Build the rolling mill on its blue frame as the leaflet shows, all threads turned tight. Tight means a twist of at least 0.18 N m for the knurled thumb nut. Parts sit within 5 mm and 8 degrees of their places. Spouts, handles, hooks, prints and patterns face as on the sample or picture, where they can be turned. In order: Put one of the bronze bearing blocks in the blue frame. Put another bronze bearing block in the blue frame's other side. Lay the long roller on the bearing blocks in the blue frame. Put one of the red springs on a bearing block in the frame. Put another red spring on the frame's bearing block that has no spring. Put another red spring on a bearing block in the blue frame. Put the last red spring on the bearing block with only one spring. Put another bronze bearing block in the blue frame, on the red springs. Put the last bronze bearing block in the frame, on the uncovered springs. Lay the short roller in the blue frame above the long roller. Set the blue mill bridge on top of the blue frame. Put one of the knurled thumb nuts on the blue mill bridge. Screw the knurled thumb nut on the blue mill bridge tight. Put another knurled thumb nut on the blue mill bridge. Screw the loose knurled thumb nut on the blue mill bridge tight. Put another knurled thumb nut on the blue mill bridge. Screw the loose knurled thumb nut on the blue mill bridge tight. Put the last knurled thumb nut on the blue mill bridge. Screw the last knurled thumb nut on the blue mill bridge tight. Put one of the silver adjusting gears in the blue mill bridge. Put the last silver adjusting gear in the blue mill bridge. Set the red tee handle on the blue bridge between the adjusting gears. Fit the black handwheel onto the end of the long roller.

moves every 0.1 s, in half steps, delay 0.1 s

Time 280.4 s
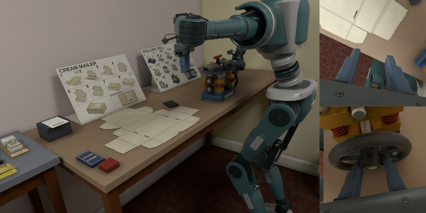C520 R595600617452572449426499568033e682522663 L523561532500600500546500589042e524513456

R473498470
R473496470
R476496471
hold
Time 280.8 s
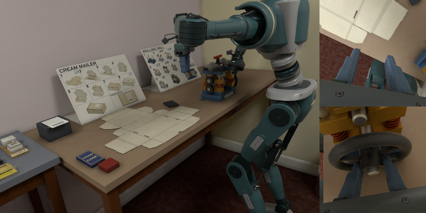C520 R593600615452572449426499568033e680521664 L523561532500600500546500589042e524513456

hold
hold
R492496489
R500498498498498502513
R500498500
